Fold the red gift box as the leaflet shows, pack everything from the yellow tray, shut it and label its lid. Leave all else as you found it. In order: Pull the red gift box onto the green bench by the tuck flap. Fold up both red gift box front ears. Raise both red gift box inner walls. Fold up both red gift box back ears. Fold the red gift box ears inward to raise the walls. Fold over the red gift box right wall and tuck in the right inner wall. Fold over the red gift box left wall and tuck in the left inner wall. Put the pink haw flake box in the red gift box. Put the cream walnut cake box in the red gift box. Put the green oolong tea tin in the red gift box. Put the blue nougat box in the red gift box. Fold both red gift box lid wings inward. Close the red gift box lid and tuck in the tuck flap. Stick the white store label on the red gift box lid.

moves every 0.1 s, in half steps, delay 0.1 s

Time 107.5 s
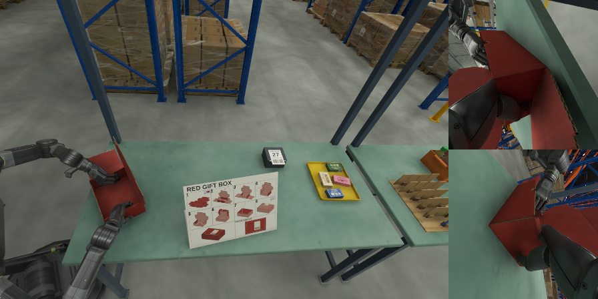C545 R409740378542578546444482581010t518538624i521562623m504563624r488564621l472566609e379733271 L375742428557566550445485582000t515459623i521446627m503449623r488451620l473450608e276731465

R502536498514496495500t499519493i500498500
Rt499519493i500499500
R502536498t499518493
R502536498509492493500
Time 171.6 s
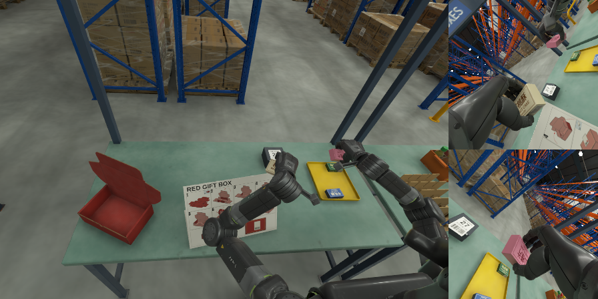C545 R637660417522587544491457590045t516517624i521577625m504577626r487571621l473573609e696665353 L563653385499588548453542422048t515486625i521422625m504422625r488422622l473425609e507683335

B488566486
R496496496500500500500 B489566486
B488568485
B488569485
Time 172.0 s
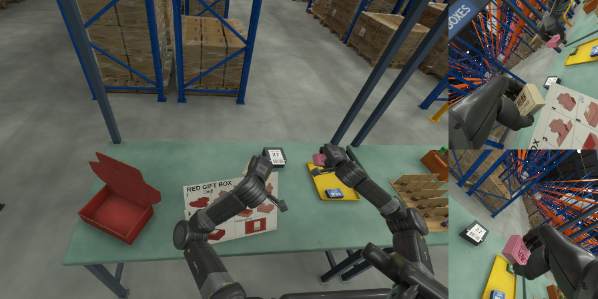C545 R615660408523587543494457590045t516517624i521577625m504577626r487571621l473573609e671665341 L540653378501588548450542425048t515486625i521422625m504422625r488422622l473425609e481683332

B488571485
B488571485
R498496496 B487571484
B487572484
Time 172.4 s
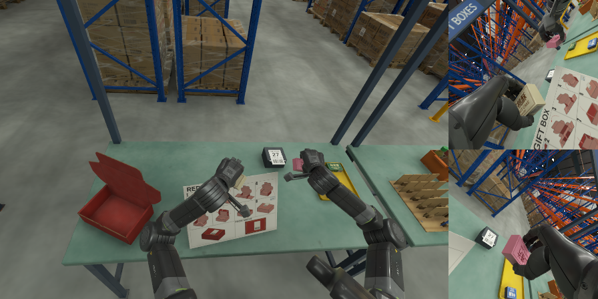C545 R591660399525587541499458591045t516517624i521577625m504577626r487571621l473573609e644665329 L514653373503588548446542427048t515486625i521422625m504422625r488422622l473425609e454683329

B488572484
B488572485
B487571485
B487571484
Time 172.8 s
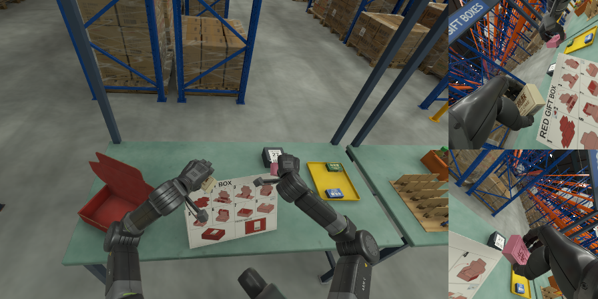C545 R566660391527587540503457590045t516517624i521577625m504577626r487571621l473573609e615665319 L488653369506588548443542430048t515486625i521422625m504422625r488422622l473425609e425683328

B488571484
Rt500517497 B488571484
B488569485
B488568486
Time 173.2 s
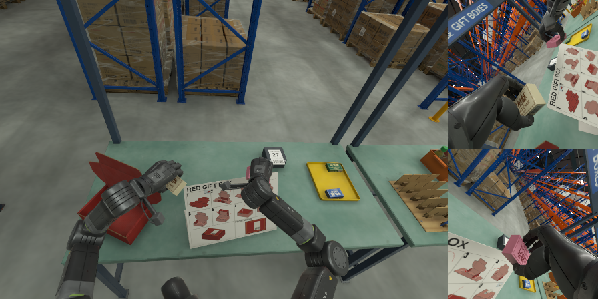C545 R541660384529587539508457590045t516517624i521577625m504577626r487571621l473573609e586665309 L462653366508588548439542433048t515486625i521422625m504422625r488422622l473425609e397683328

B488567486
Lt501481497i500509499m501506499r499502500 B489566485
B489565485
B489563486
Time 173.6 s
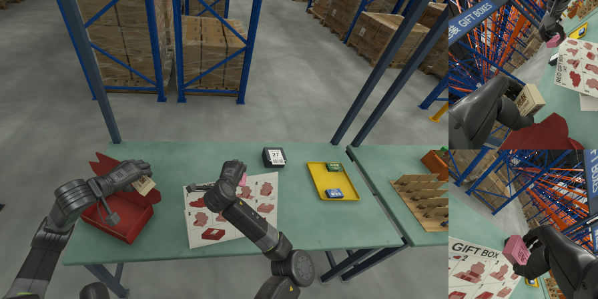C545 R517660379531587537512458590045t515517624i521577625m504577626r487571621l473573609e559665302 L437653364510588547436542435048t515486625i521422625m504422625r487422622l473425609e371683329

B489563487
B489560487
B490557488
B490556488
